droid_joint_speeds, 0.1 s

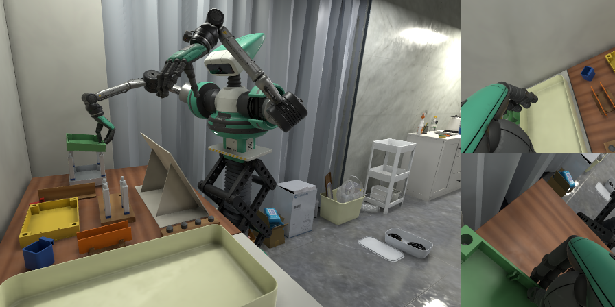R joints -50 127 31 71 -59 91 8, 474 -475 193, 29 -5 -96, -95 9 -29, 0, tips 14 39 123, 21 51 125, 4 50 125, -13 47 122, -28 49 109. L joints 90 49 -40 103 66 -109 39, 498 240 462, 1 0 -100, -100 0 -1, 96, tips 15 12 123, 21 -106 124, 4 -106 125, -13 -107 122, -28 -104 102. Torso joints 274. Base. Camera 910 845 479, -70 -67 -25, -70 71 4

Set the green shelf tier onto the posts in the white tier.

[-0.01, -0.02, -0.01, 0.03, -0.01, -0.05, 0.01, 1.00, 0.000, 0.000, 0.000, 0.000, 0.000, 0.000, 0.000, 0.000, 0.000, 0.000, 0.000, 0.000, 0.000, 0.000, 0.000, 0.00, 0.02, 0.01, 0.02, 0.01, -0.01, 0.01, 0.00, 0.000, 0.000, 0.000, 0.000, 0.000, 0.000, 0.000, 0.000, 0.000, 0.000, 0.000, 0.000, 0.000, 0.000, 0.000, -0.001, 0.000, 0.000, 0.00]
